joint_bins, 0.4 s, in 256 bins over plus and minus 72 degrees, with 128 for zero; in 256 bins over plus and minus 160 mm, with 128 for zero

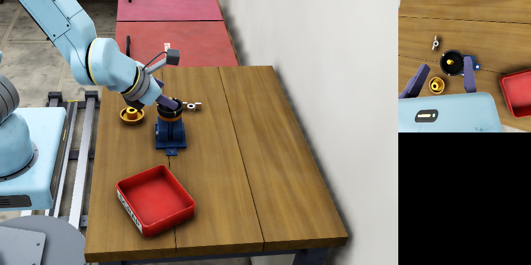R joints 23 5 -3 136 80 37 49, 470 -86 123, 70 24 -67, 32 -95 -1, 72. Torso joints 385. Camera 431 -836 666, 10 76 -64, 99 -10 4

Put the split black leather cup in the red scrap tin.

127 134 129 131 143 128 112 255 128
